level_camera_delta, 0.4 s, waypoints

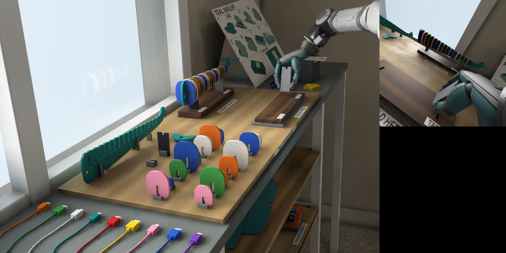R 259 390 1407, -16 94 -31, -90 -1 43, 13, tips 13 22 104, 13 57 105, 5 38 53. Base. Camera 457, -2 34 94, 100 6 0

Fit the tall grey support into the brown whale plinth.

R518513518499500500487t501514496i502486496m500500500 B500500500
